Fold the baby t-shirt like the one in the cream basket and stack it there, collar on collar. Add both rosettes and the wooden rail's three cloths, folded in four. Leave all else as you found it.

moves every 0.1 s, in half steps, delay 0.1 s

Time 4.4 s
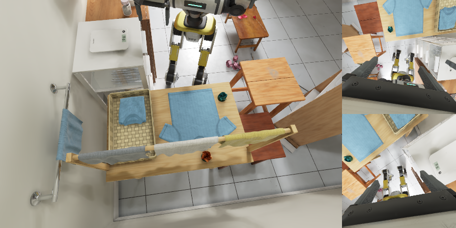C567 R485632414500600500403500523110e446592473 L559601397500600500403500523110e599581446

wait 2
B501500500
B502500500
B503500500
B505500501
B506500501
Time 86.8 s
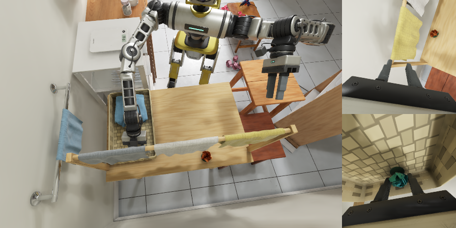C567 R462716284503579439600500505045e456653386 L590626315496557418493582557037e651625389

hold
hold
hold
hold
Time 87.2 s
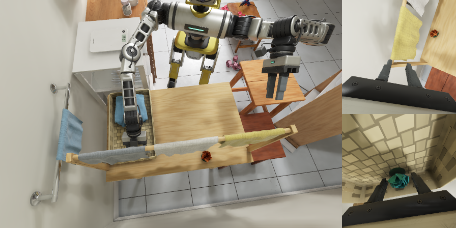C567 R462717284503579439600500505065e456653386 L590626315496557418493582557037e651625389

hold
R499486506
R497470516500500500503
R498454524
R501444531
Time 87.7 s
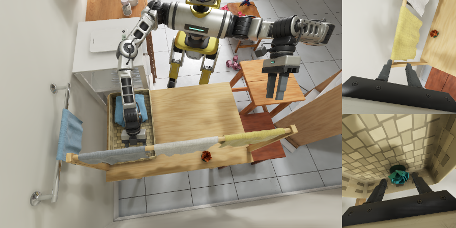C567 R461712286503579439600500505068e453650388 L590626315496557418493582557037e651625389

R505440529498496500500
R512442526496494499503
R528444525496492497500
R542446526494490499500
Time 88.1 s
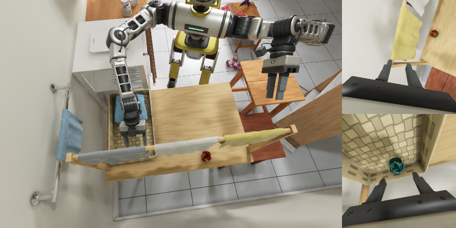C567 R463700292505578437600500508071e446638393 L590626315496557418493582557037e651625389

R555454524494490499500
R561464521494490499503e498472512
R565478513492490499500e503484505
R564492507492490499500
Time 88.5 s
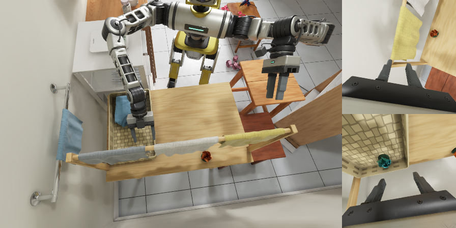C567 R475690297510575434599500515074e444629397 L590626315496557418493582557037e651625389

R566500505492490497500
R568502506492490497500
R572504505492490499500e514508488
R574506505490488498500
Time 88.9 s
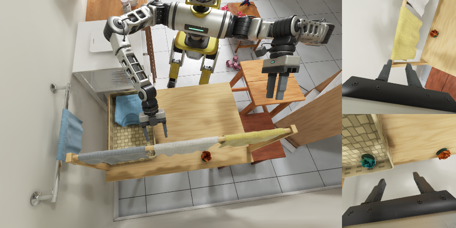C567 R490690298516570431597500522074e447627396 L590626315496557418493582557037e651625389

R574508505490488496500
R573508503492490497500
R575510503492490499500
R573510503492490499500
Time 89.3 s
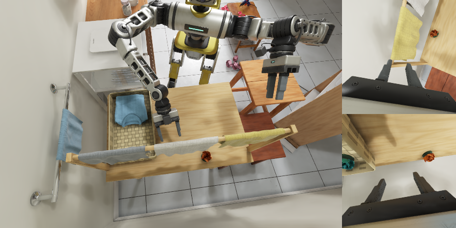C567 R506692299523566428595500530074e451630392 L590626315496557418493582557037e651625389

R569510502492490497500
R565512499492490497500e527520482
R565518497494492497500e532524481
R564524495494492499500e536532478
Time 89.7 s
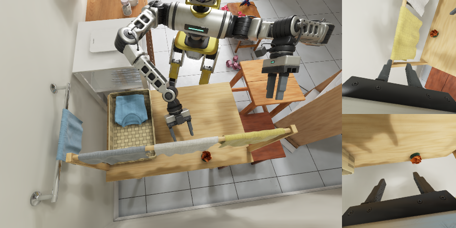C567 R521694299530561426593500537074e457634388 L590626315496557418493582557037e651625389

R562530493494492499500e538532480
R563532491496494497500e540536483
R563534491496494497500e544544481
R559534490496494499500e543544485
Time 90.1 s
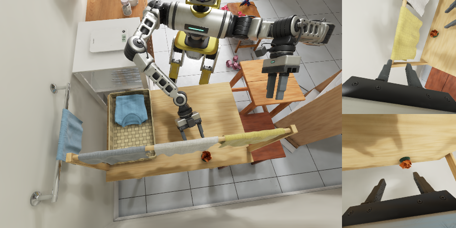C567 R534701297534558426591500542074e465641384 L590626315496557418493582557037e651625389

R548526492496494499500e534532492
R536516494496496497500e527518495
R519508497e515512497
hold
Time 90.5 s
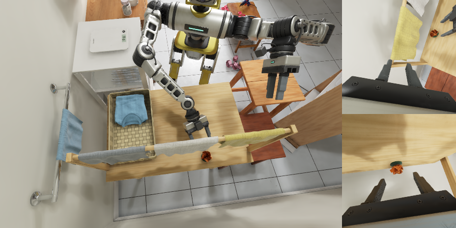C567 R544706296537556426589500545074e473648382 L590626315496557418493582557037e651625389

hold
hold
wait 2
R501504492
R505510485
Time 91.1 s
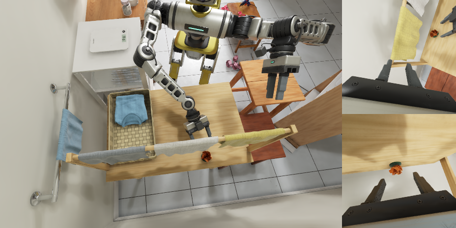C567 R544706296537556426589500545074e474649381 L590626315496557418493582557037e651625389

R510518477
R513522472500498500497
R516526468
R516524466e547538500
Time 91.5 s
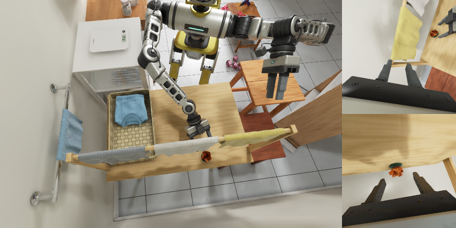C567 R546710291538556426589500546071e480651381 L590626315496557418493582557037e651625389

R514522466e546548502
R512522468e550550507
R513518474e549544511
R509514483
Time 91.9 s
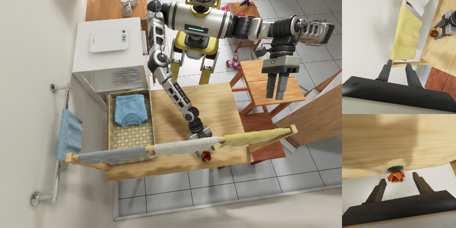C567 R549715284538556426589499546071e490660381 L590626315496557418493582557037e651625389

R504508490
hold
hold
hold
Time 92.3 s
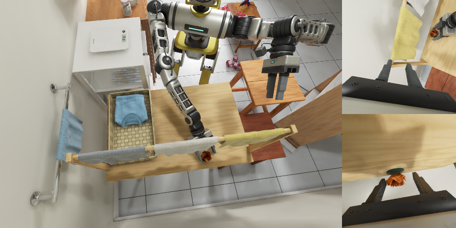C567 R550717282538556426589500546071e496665383 L590626315496557418493582557037e651625389

R500500500500500500497
R500500500500500500496
hold
R500500500500500500497
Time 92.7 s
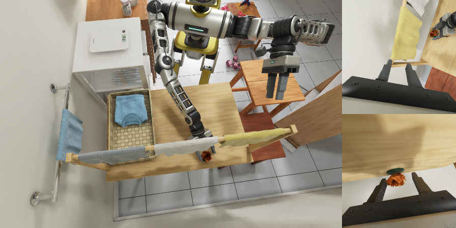C567 R550717282538556426589500546067e496665383 L590626315496557418493582557037e651625389

hold
R500500500500500500497
hold
R500500500500500500497
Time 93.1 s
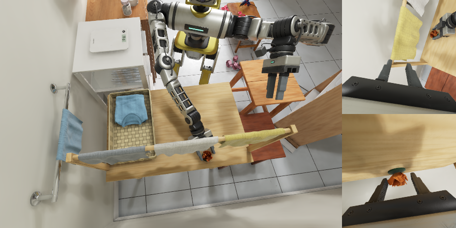C567 R550717282538556426589500546061e496665383 L590626315496557418493582557037e651625389

hold
R500500500500500500497
hold
R500500500500500500497
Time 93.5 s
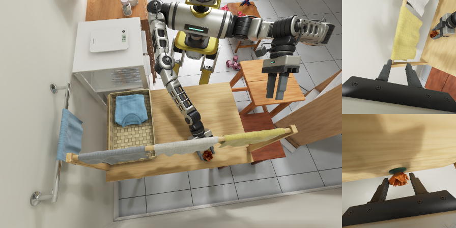C567 R550717282538556426589500546055e496665383 L590626315496557418493582557037e651625389

hold
R500500500500500500497
hold
R500500500500500500497
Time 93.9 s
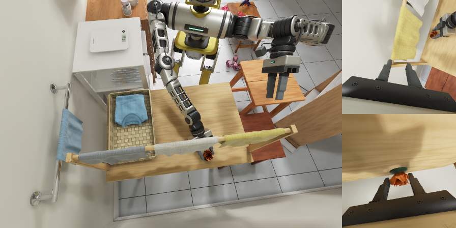C567 R550717282538556426589500546050e496665383 L590626315496557418493582557037e651625389

hold
hold
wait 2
R497486506500500500497
R494470513500500500496
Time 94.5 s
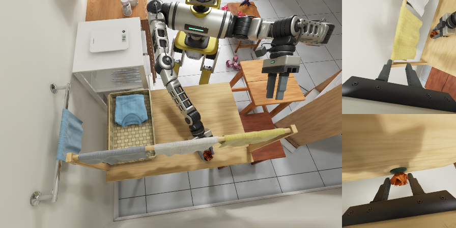C567 R550716282538556426589500546046e496665383 L590626315496557418493582557037e651625389

R484456520500502502500e445448488
R481452527500504500500e436446495
R469450529500506500500e434450497
R456456529502508500500
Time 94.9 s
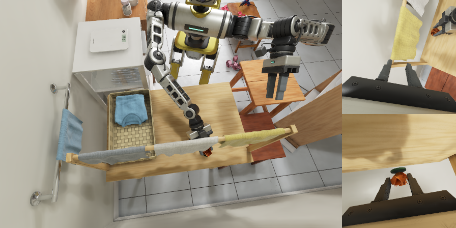C567 R547707286536556425590500544044e485655381 L590626315496557418493582557037e651625389

R446460529502510500500
R438464528502510500500
R433468523502508500497
R430474518502508500496
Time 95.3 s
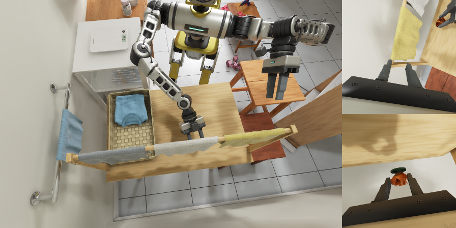C567 R534698292531557423593500537043e470647382 L590626315496557418493582557037e651625389

R431480512502510500509e448476519
R432484508502510500497e456476519
R432486504502512500500e458486519
R431488500500512500500e462490518
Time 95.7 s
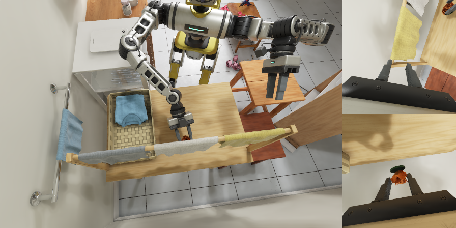C567 R519694295525558422595500531042e458641386 L590626315496557418493582557037e651625389

R429490498500512500500e464486520
R427490499502512500500
R425490499502514500500
R425492497502514500500
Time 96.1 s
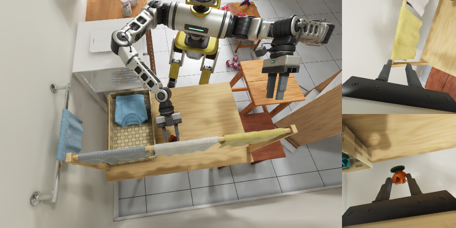C567 R504691295518558420598500522040e450639390 L590626315496557418493582557037e651625389

R426492495500514500500
R426492495500512500500e472494520
R426496495500512500500e477492518
R424496493500514500500
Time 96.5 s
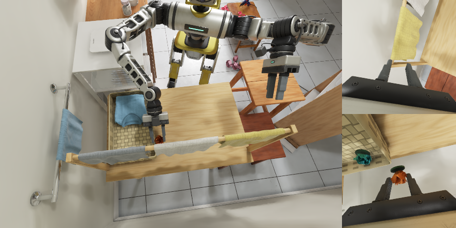C567 R488690294510558419599500512040e443638395 L590626315496557418493582557037e651625389

R426500491502514500500
R426502491502512500500
R423506489500514500500
R419512486500514500500e488508508
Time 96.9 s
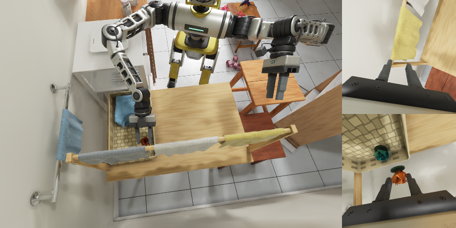C567 R471690292502559419600500502040e439638398 L590626315496557418493582557037e651625389

R418516484500514500500e493508505
R418518484500514502500e496512501
R426522483500512500500e498518498
R434526482500512500500e503522494
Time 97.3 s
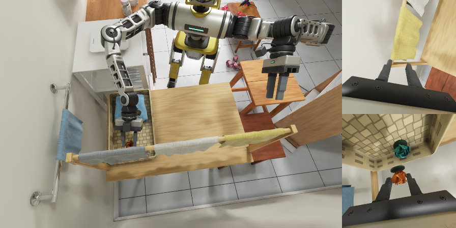C567 R454693289493559419600500492040e437640399 L590626315496557418493582557037e651625389

R448530483500514500500e510524488
R460536483500512500500e515526486
R475546481500508500500e522530481
R485556481
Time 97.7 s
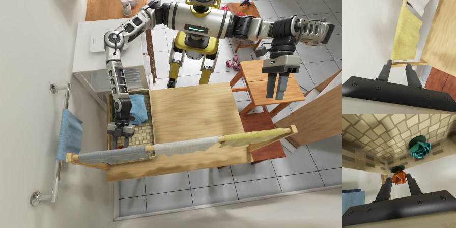C567 R443701285487559420599500483040e439646397 L590626315496557418493582557037e651625389

R493550483
R496540487
R499522492
hold
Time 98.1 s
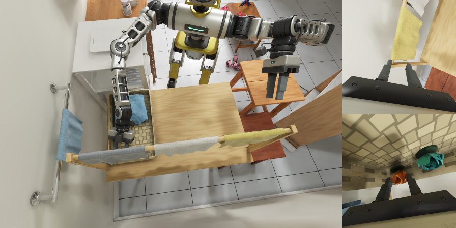C567 R442711282486559421598500483040e444653393 L590626315496557418493582557037e651625389

hold
hold
R500506500
R500512500
R500514498
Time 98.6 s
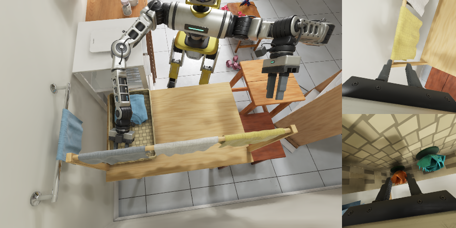C567 R442711281486559421598500482040e445654393 L590626315496557418493582557037e651625389

R500514498
R500516498
R498514498
hold
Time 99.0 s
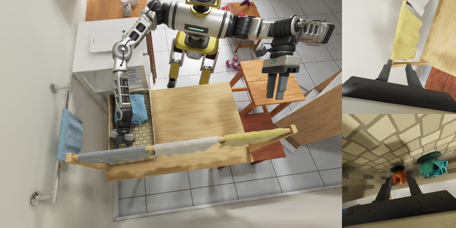C567 R442714281486559420598500483040e446656392 L590626315496557418493582557037e651625389

R500510500
hold
hold
R500506500500500500521
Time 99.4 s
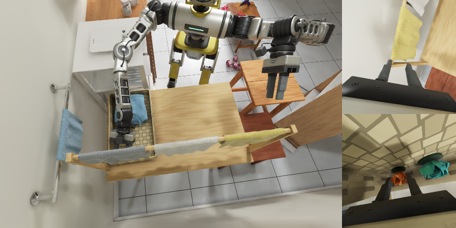C567 R442715281486559420598500482040e446657392 L590626315496557418493582557037e651625389

hold
hold
hold
hold
hold
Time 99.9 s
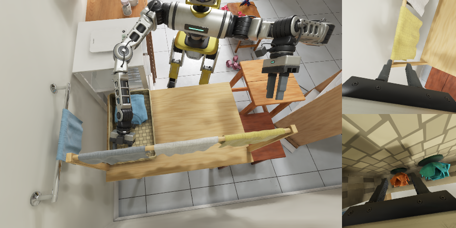C567 R442716281486559420598500482061e446657392 L590626315496557418493582557037e651625389

R502484513
R504466525500498500497
R504444535500496502500
R512430539499494506497
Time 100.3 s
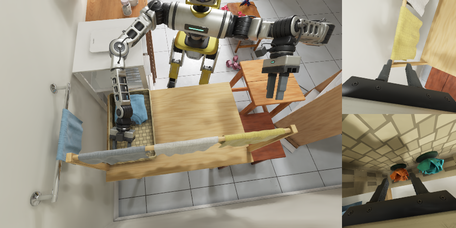C567 R442711284486559420599500483058e442654394 L590626315496557418493582557037e651625389

R522420534498486512500e464438534
R534416528499478518497
R543416524499476520500
R547420520499476520497
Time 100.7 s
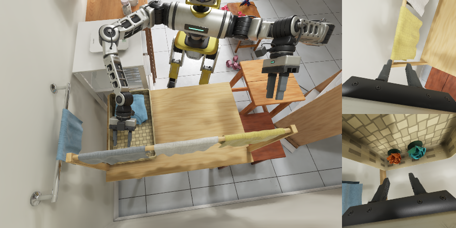C567 R448693291490556418599510495052e434642401 L590626315496557418493582557037e651625389

R550428515499476520500
R551436511496476522500e507454509
R554442505496476524500
R556446504496476524497
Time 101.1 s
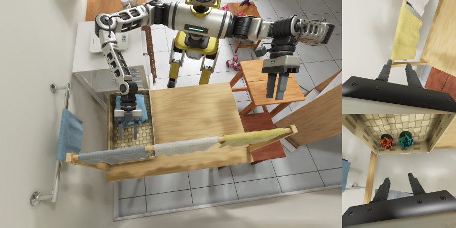C567 R459678294496553415596526512049e433631405 L590626315496557418493582557037e651625389

R556450504494476523500
R558452504494478525500
R560454504494478525500
R562456505494478525497e525464496
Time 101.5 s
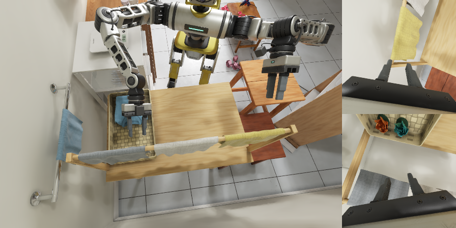C567 R471667295501549413586544526046e436624405 L590626315496557418493582557037e651625389

R562458505494476523496
R564460503494476523500
R566464503494478525500
R570464504494478525500
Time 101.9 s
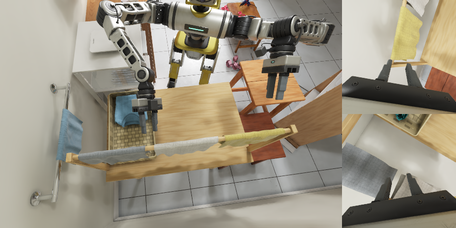C567 R485658296508546412571560538042e442617404 L590626315496557418493582557037e651625389

R570464504494478523500e539466495
R570466504496478524497
R572468505494478525496
R575468503494478525500 L500500498498500500500
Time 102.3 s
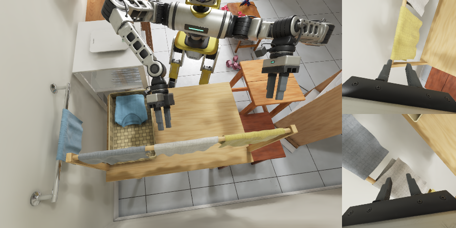C567 R500651297514544411551573545038e450610403 L590626315496557418493582557037e651625389

R577468501492478523500 L501502492492500499500
R582468498488480520500e550480491 L502506486488500498500
R584472494486480520500e557482488 L504512478486500498500
R587472493488482522500 L505516470484500499500
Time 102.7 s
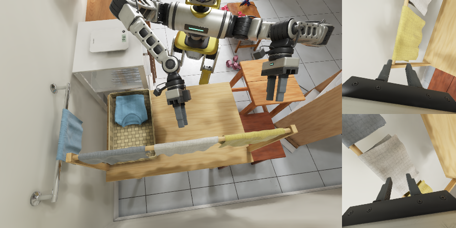C567 R517644297521541411531584545038e460606401 L590627313497552415494585552037e652626389

R591474492488482522500 L507522463484500499500
R593474490486482520497 L509524459484500497500
R592476488486480520500 L507524459484500497500
R589476489488482520496 L507522463486500500500
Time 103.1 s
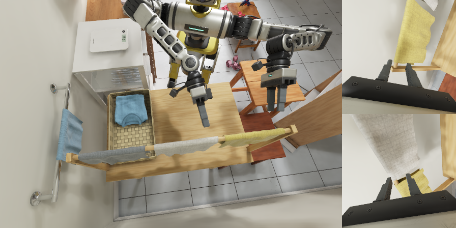C567 R537639295527536411510591540035e473604398 L592631305498541409495591541037e653630388

R572480492491486517500e560502494 L505518470488500500500
R553484497492488511500 L506512479492500499500
R527490499495494505500
L500500498498500500500
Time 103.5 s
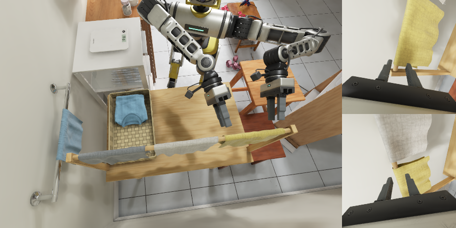C567 R551635294532533411496594534034e485605396 L593635299498535406496594535037e654633388

R500500500500500500503 L500500500
hold
hold
hold
hold
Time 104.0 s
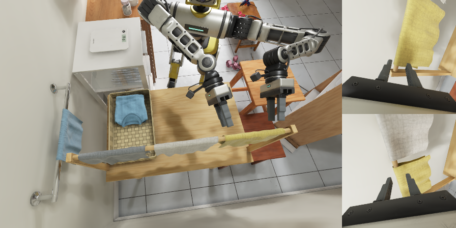C567 R551635294532533411496594534037e486605396 L593635299498534406496594534037e654634388

R501502494 L499502494
R500504486e500516488 L500504488
R502508478e500528480 L501506482
R501510474e504532478 L502508478
R503512472e511528482 L500508476
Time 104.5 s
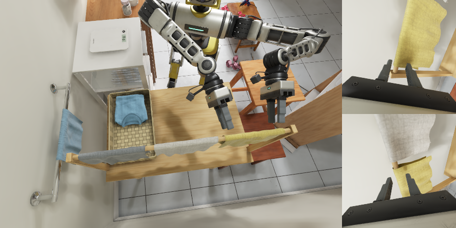C567 R551635291532533411496594534037e486608394 L593635297498534406496594534037e653633387

R503512470 L500510476
R503510470 L500510478
R503510472 L502510478
R504508478 L501506482
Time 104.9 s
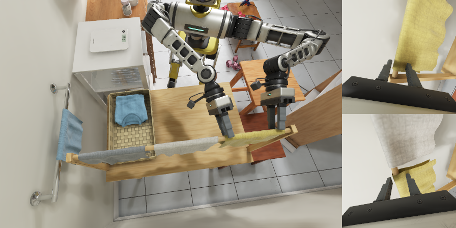C567 R552638285532534411496594534037e489615390 L593638292498534406496594534037e652633385

R503506484 L500504486
hold
R500502498
L500500500
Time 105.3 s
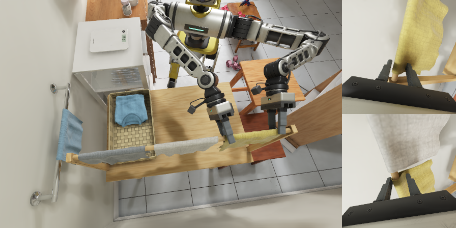C567 R552639281532534411496594534037e492619388 L593639288498534406496594534037e651633384

hold
hold
R500502500 L500504502
R500506502 L500506502
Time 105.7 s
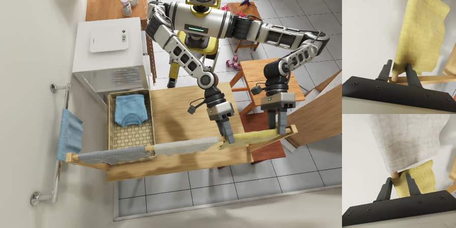C567 R552639281532533411496594534037e492619388 L593639288498534406496594534037e651633384

R500508502 L500508502
R500506502 L500506502
R500504502500500500497 L500504502500500500497
R500502502500500500509 L500502500500500500508e500494502
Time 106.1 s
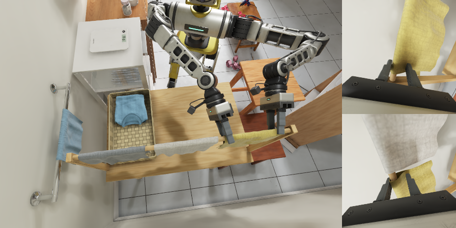C567 R552641282532533411496594534037e491619388 L593640289498534406496594534037e651634384

L500502500500500500490
hold
L500512502504500501509
hold
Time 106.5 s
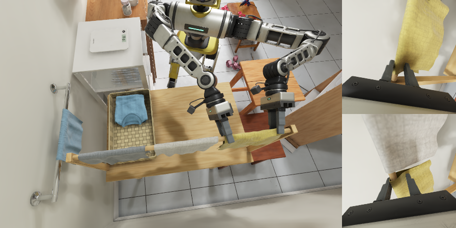C567 R552640282532533411496594533037e491618388 L593639289498532405496595532027e651633384

hold
L500504500502500500497
hold
hold
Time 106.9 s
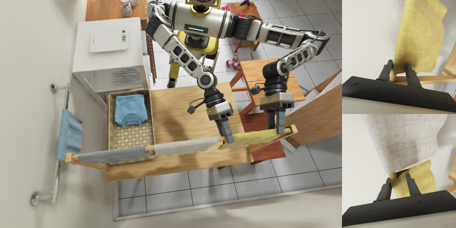C567 R552640282532533411496594533037e491618388 L593639289498533406495594533034e651633384

L500506498
R500502502 L501506494
R499502504 L501508492
R501502504 L501508492502500498503
